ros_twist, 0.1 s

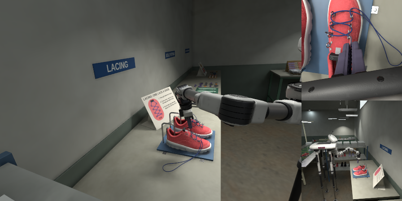R 700 -76 192, -15 -11 -98, -31 95 -6, 4. Base. Camera 564 745 639, 40 -86 -32, -92 -39 -9

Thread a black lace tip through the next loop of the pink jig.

twist: {linear: {x: 0.011, y: -0.034, z: -0.009}, angular: {x: 0.31, y: -0.07, z: -1.58}}
gripper: {position: 0.000}
cmd_vel: {linear: {x: 0.000, y: 0.000}, angular: {z: 0.00}}
